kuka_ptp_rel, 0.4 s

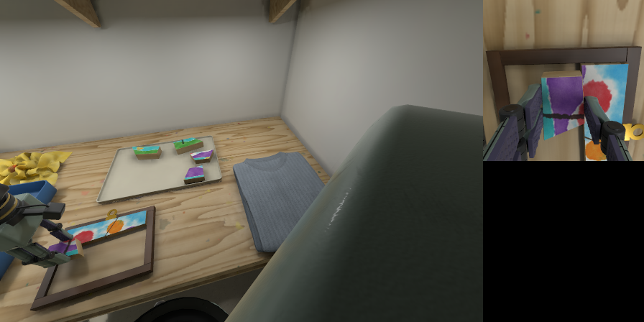R joints -77 103 75 117 72 97 78, 623 113 72, 0 0 -100, 86 -52 0, 41. Torso joints 554. Base. Camera 212 -60 489, 49 -53 -69, -73 -68 0

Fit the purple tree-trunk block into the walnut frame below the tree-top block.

PTP_REL {A1 -0.32, A2 0.21, A3 0.74, A4 0.19, A5 0.02, A6 -0.88, A7 0.83}
GRIP(32.0)
